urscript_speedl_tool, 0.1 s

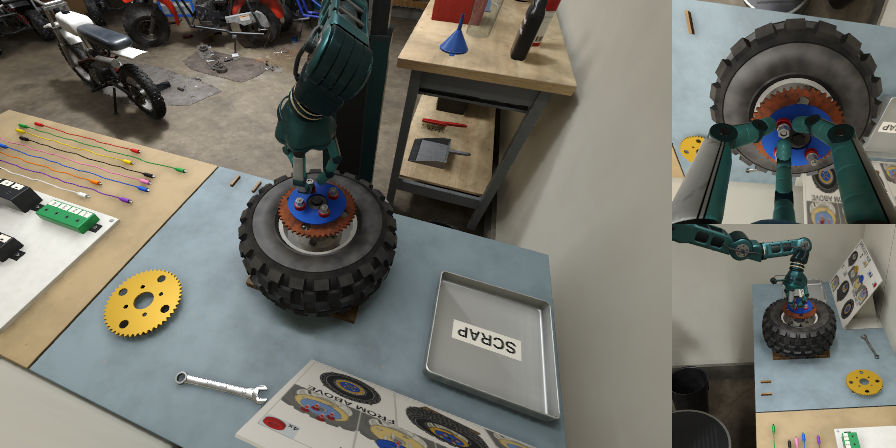R -45 393 435, 0 100 1, 72 0 -69, 23, tips 0 -20 152, 17 10 153, -17 10 152. Base. Camera 615, 1 77 64, 100 -1 0

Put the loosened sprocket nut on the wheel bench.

speedl(in_tool([0.000, 0.000, 0.000, 0.01, -0.04, -0.03]), a=5)
rq_move(220)
set_thumb([0.000, 0.021, 0.005])
set_index([-0.021, -0.012, 0.005])
set_middle([0.017, -0.010, 0.004])
set_base([0.000, 0.000, 0.00])
